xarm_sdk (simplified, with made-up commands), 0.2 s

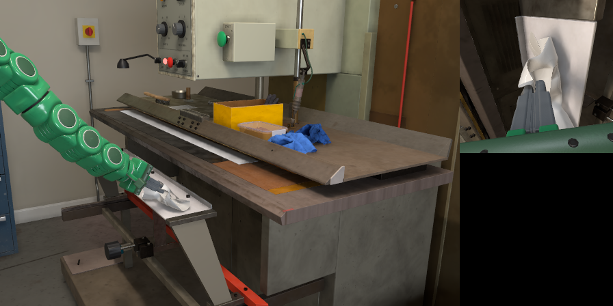R 818 266 832, 81 15 -56, -55 -11 -83, 2. Camera 306 -976 1295, 51 82 -25, 85 -52 1
arm.set_servo_cartesian([817.7, 266.2, 832.0, -124.3, -0.2, -79.4])
arm.set_gripper_position(16)

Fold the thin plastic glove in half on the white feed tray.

arm.set_servo_cartesian([818.9, 271.7, 858.5, -124.0, 0.1, -80.7])
arm.set_gripper_position(44)
